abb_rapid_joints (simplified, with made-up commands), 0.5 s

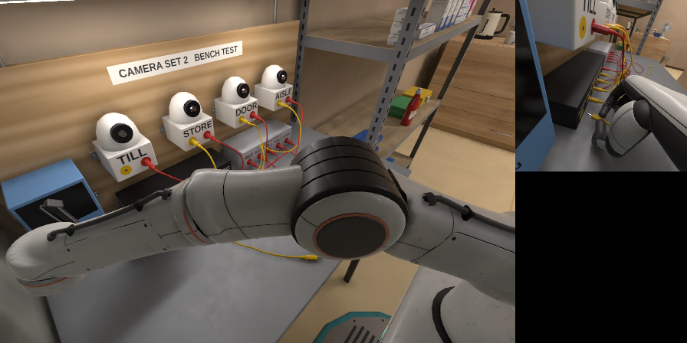R joints -41 60 57 -79 104 122, 710 302 813, 41 -14 -90, -7 -99 12, 0, tips 25 52 154, 26 79 156, 9 65 88, -14 62 78, -32 60 71. Torso joints 438. Base. Camera 240 401 1344, 55 -55 -63, -71 -71 0
MoveAbsJ [-41.3,59.8,56.7,-79.0,104.4,122.5], v10, fine, tool0;
g_MoveTo 0.0;
Set_thumb [24.6,52.4,154.1];
Set_index [26.0,78.6,156.1];
Set_middle [8.9,64.9,87.8];
Set_ring [-14.1,61.9,78.3];
Set_little [-31.5,60.0,71.3];
Set_torso [438.4];
Set_base [0.0,0.0,0.0];

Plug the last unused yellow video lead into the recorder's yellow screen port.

MoveAbsJ [-41.3,60.7,55.5,-79.7,104.5,122.2], v10, fine, tool0;
g_MoveTo 0.3;
Set_thumb [26.0,62.7,149.0];
Set_index [27.6,68.6,150.1];
Set_middle [8.9,63.9,88.9];
Set_ring [-14.5,61.6,77.9];
Set_little [-30.9,60.0,71.4];
